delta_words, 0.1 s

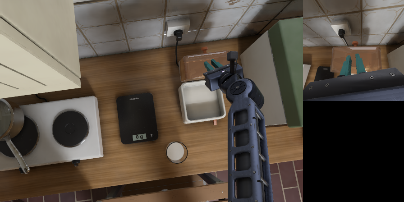R 200 847 246, -24 74 63, 94 0 35, 14. Camera 1156, -1 99 14, 100 1 0

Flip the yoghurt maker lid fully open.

R left 5 down 7 away 40 tipnear 1
